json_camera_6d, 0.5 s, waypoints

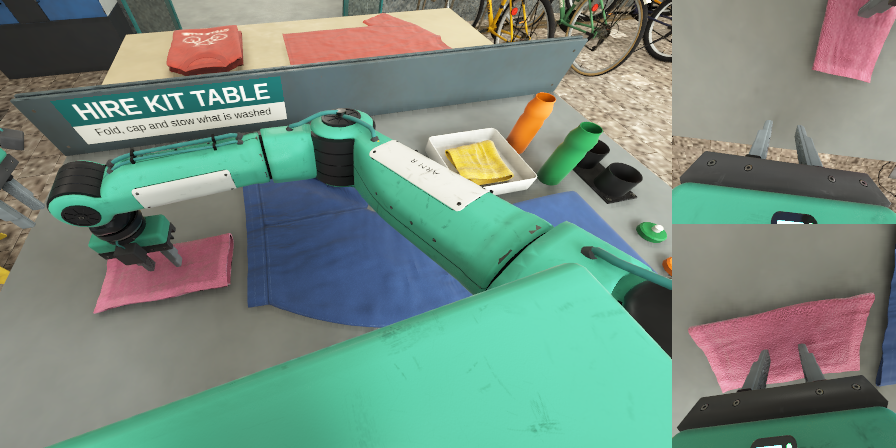R -348 77 563, 0 57 82, 98 -16 11, 42. L -578 -21 526, 1 58 81, 19 80 -57, 34. Base. Camera 545, 0 -58 -82
{"right": {"position": [-0.348, 0.077, 0.563], "rotation": [-0.193, -0.806, 0.559, 0.981, -0.160, 0.108], "gripper": 0.042}, "left": {"position": [-0.578, -0.021, 0.526], "rotation": [0.982, -0.158, 0.102, 0.188, 0.800, -0.570], "gripper": 0.034}, "base": [0.000, 0.000, 0.000]}

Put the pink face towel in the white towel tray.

{"right": {"position": [-0.345, 0.093, 0.579], "rotation": [-0.215, -0.802, 0.558, 0.977, -0.178, 0.120], "gripper": 0.042}, "left": {"position": [-0.578, -0.021, 0.526], "rotation": [0.982, -0.158, 0.102, 0.188, 0.800, -0.570], "gripper": 0.034}, "base": [0.000, 0.000, 0.000]}
